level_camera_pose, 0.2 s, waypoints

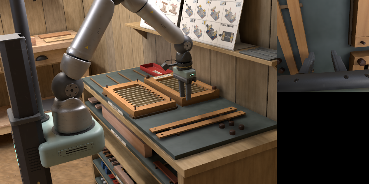R 160 528 1435, 0 100 0, -41 0 91, 40. Base. Camera 640, -3 33 94, 100 8 0
R540632609500600500459500591040 B500500500

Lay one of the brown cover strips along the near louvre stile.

R540632609500600500459501591040 B500428500
